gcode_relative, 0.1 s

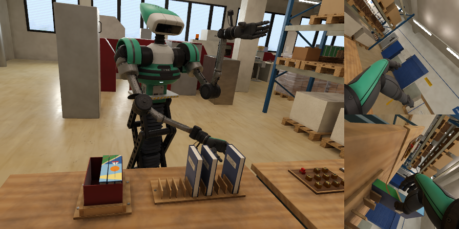R 563 92 106, 92 -33 -22, 32 94 -9, 40, tips 15 20 124, 21 74 126, 4 75 125, -13 75 122, -27 77 109. L 504 178 747, 74 -66 12, -66 -75 -8, 96, tips 15 12 123, 21 -106 124, 4 -106 125, -13 -107 122, -28 -104 102. Base. Camera 1193 -705 662, -77 55 -33, 55 83 9

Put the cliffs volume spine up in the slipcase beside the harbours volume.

T1 G91 G1 X5.2 Y-1.7 Z-0.3 A0.0 B0.0 C0.0 S38.4
T1 M100 (thumb) 0.0 2.1 0.0
T1 M100 (index) 0.0 -2.0 0.0
T1 M100 (middle) 0.0 -1.5 0.0
T1 M100 (ring) 0.0 -1.5 0.0
T1 M100 (little) 0.0 -1.6 0.0
